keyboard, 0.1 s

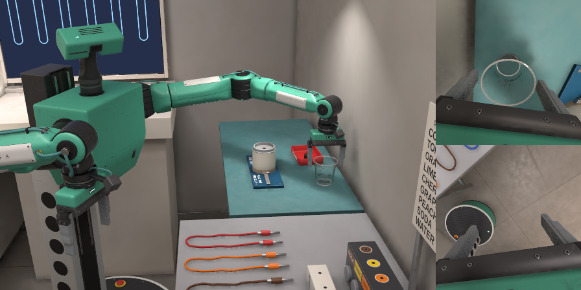R -286 557 877, 0 100 0, -38 0 -92, 110. L 366 731 1587, 0 100 1, -100 0 -4, 101. Base. Camera 812, -1 38 92, 100 2 0

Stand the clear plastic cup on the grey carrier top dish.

L> x10
